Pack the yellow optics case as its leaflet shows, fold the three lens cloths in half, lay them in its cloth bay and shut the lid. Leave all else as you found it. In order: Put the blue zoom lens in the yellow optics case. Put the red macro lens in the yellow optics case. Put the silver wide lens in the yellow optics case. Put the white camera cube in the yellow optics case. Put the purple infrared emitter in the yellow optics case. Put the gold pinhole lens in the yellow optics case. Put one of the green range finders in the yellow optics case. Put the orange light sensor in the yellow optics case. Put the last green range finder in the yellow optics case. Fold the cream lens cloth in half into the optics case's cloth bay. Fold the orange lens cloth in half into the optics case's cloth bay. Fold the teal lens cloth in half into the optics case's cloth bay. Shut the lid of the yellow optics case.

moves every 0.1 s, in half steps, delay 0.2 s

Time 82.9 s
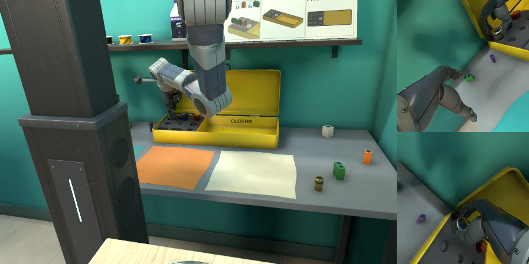C524 R466604542506600506510493599031t513523624i523567625m506570626r490543556l478542551e507566449 L402596534501600500449500414096t515512623i521394624m504394625r487393622l472396602e408575447

hold
R500500496
R498504497
R498506497
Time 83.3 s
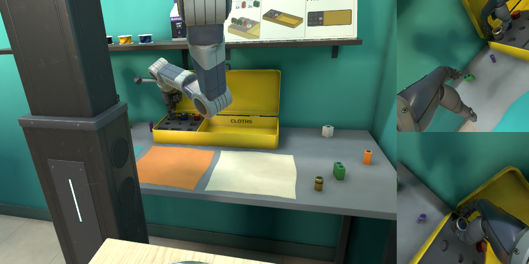C524 R466604541506600506510494599031t514523624i523567625m506570625r490543556l478542551e507566449 L402596534501600500449500414096t515512623i521394624m504394625r487393622l472396602e408575447

R501510497
R503514496
R503496498
hold
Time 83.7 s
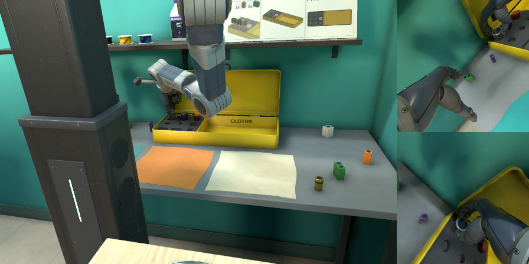C524 R465605541506600507509493599031t514523624i524567625m506569625r490543556l478542551e507566449 L402596534501600500449500414096t515512623i521394624m504394625r487393622l472396602e408575447

hold
hold
hold
hold
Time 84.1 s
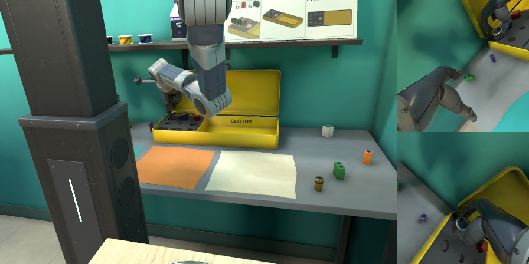C524 R466605541506600506510493599031t514523624i524568625m506570625r490543556l478542551e507566449 L402596535501600500449500414096t515512623i521394624m504394625r487393622l472396602e408575447

R501496497
R501494497
R501492497
R501492497499500503500
R502496499498500505500
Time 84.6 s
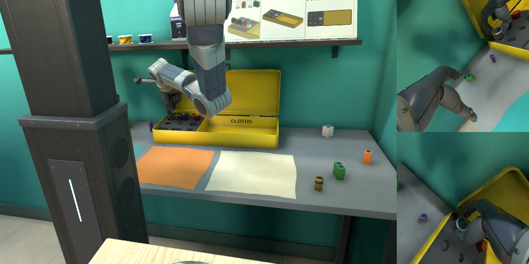C524 R466604541506600506510494599031t514523624i524568625m506570625r490543556l478542551e507566449 L402596534501600500449500414096t515512623i521394624m504394625r487393622l472396602e408575447

R503498498499500507500
R503498498499500507500
R503498498499500507500t503517496
R503498498499500507500
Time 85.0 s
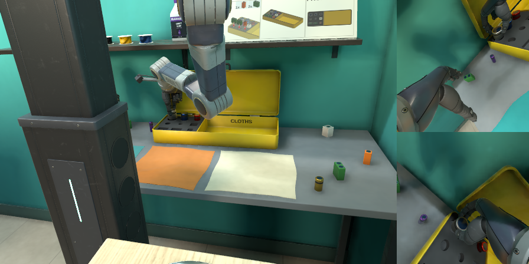C524 R466604541502600505510495599031t514523624i524568625m506570625r490543556l478542551e508566448 L402596534501600500449500414096t515512623i521394624m504394625r487393622l472396602e408575447

R501500497500500509500
R501498497499500507500
R502498499498502505500
R502498499
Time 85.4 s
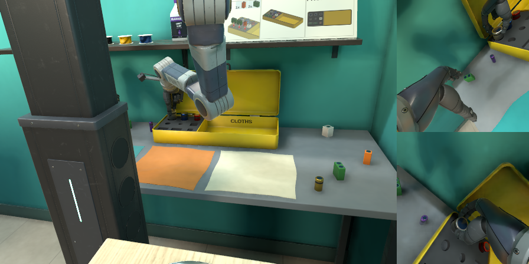C524 R466604541496600505510496599031t515523624i524568625m506570625r490543556l478542551e508567447 L402596534501600500449500414096t515512623i521394624m504394625r487393622l472396602e408575447

R502498499499500503500
hold
hold
R501498497
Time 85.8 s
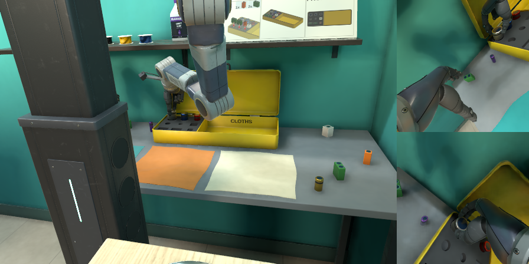C524 R466604541493600504511497599031t515523624i524568625m506570625r490543556l478542551e509567447 L402596534501600500449500414096t515512623i521394624m504394625r487393622l472396602e408575447

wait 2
R501500497
R501502497
R501504497
R501504497
R501506497
R501508497
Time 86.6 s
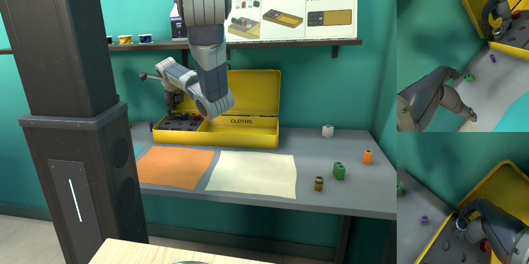C524 R466604541493600504511497599031t515523624i524568625m506570625r490543556l478542551e509567447 L402596534501600500449500414096t515512623i521394624m504394625r487393622l472396602e408575447

R501510497
R502510499
R502508499
R501508497
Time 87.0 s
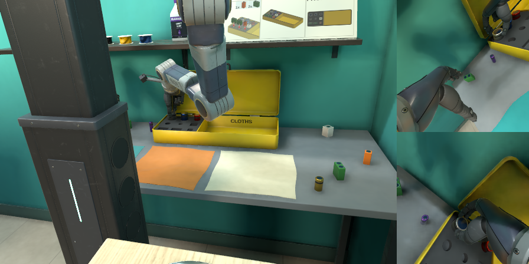C524 R466606541493600504511497599031t515523624i524568625m506570625r490543556l478542551e509567446 L402596534501600500449500414096t515512623i521394624m504394625r487393622l472396602e408575447

R501506497
R501506497
R501504497
R501502497
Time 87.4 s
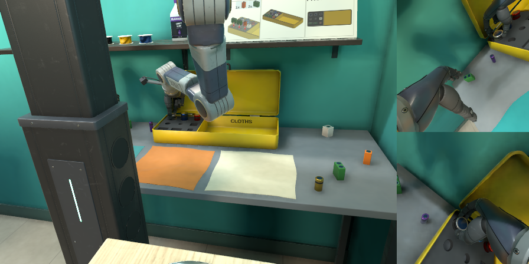C524 R466608541493600504511497599031t515523624i524568625m506570625r490543556l478542551e508567446 L402596534501600500449500414096t515512623i521394624m504394625r487393622l472396602e408575447

Rt501517496m500493498
hold
R501498497
hold
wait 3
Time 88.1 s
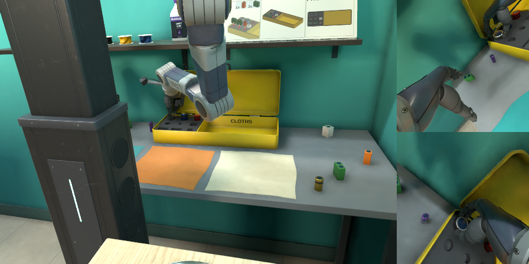C524 R466609541493600504511497599031t515523624i524568625m506570625r490543556l478542551e508567446 L402596534501600500449500414096t515512623i521394624m504394625r487393622l472396602e408575447

hold
Rt500508498i500496499m500496499
Rt501500500i500499500m500499500
Rt500499500i500501500m500501500
Rt500498500i500503500m500503500
Rt500497500i500504500m500504500
Rt500496500i500506500m500505500r500499502l500499501
Rt500497500m500503500r500498504l501498505
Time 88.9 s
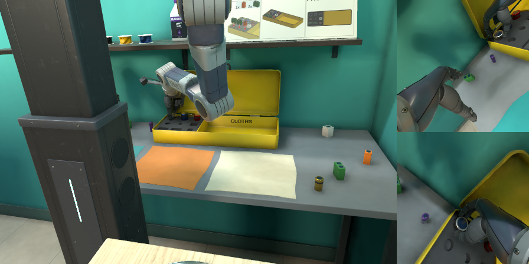C524 R466609541493600504511497599036t515521624i524570626m506572625r490543556l478542551e508567446 L402596534501600500449500414096t515512623i521394624m504394625r487393622l472396602e408575447

Rt500499500r500499503l500499504
Rm501501500r500499506l501498504
Rl500499504
Rm501502500r500499505l501499504
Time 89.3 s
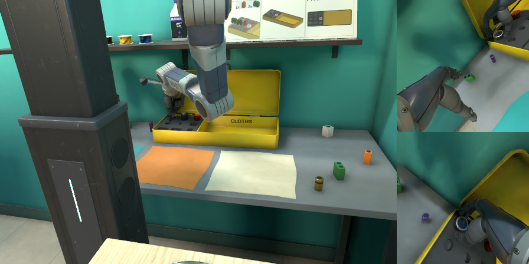C524 R466609541493600504511497599043t515518624i524576626m506575625r490541560l478540555e508567446 L402596534501600500449500414096t515512623i521394624m504394625r487393622l472396602e408575447

Rr500500502l500500502
Rr500500502l500500501
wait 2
R501488497
R503476496m499501501
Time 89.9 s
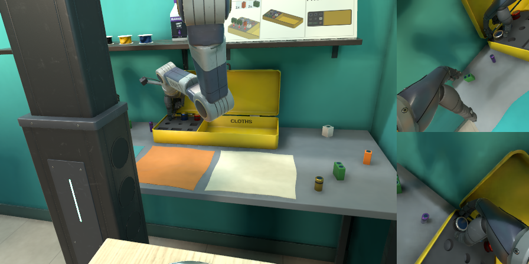C524 R466609541493600504511497599043t515518624i524576626m507576625r490540566l478539559e508567446 L402596534501600500449500414096t515512623i521394624m504394625r487393622l472396602e408575447

R507466487502502499500m499500500
R512464473t500499500i500501500
R524474445503506496500
R535486423503510494500
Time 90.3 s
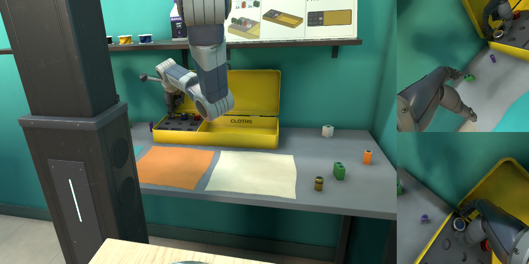C524 R466604540493600504511497599044t515518624i524576626m506577626r490540566l478539559e509568446 L402596534501600500449500414096t515512623i521394624m504394625r487393622l472396602e408575447

R550494422502512495500
R564498434500514496500
R578500452501514497500
R587502463499516498500
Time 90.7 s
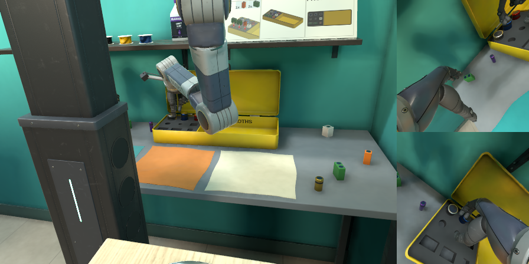C524 R474600526497600507518494598045t515517624i524577626m506576625r490540566l478539559e510573431 L402596534501600500449500414096t515512623i521394624m504394625r487393622l472396602e408575447

R592502467499516498500
R592500467499516498500
R592500467499516498500
R591502465499516498500
